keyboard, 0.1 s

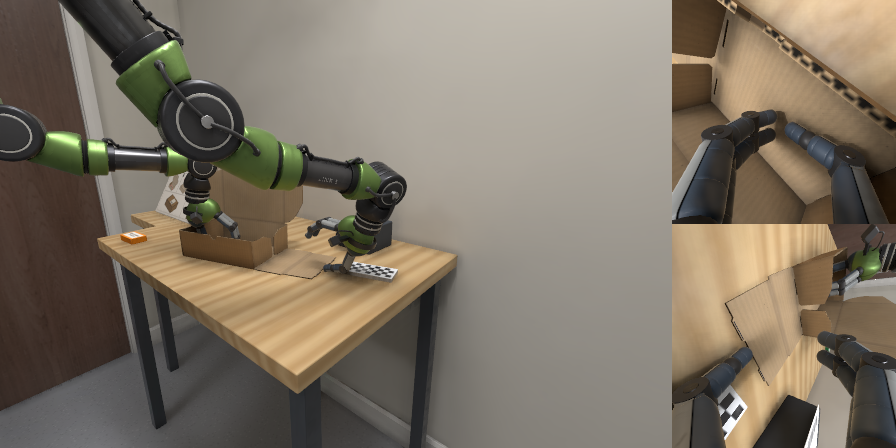R -36 275 731, -69 50 52, -40 -87 30, 71, tips 0 -44 145, 12 44 147, -12 44 147. L -300 306 849, 50 87 4, -86 50 -7, 8, tips 0 10 142, 12 -16 147, -12 -16 147. Base. Camera 325, 0 28 96, 100 0 0

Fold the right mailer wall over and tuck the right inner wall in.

R> a4 r1 w2 L> z40
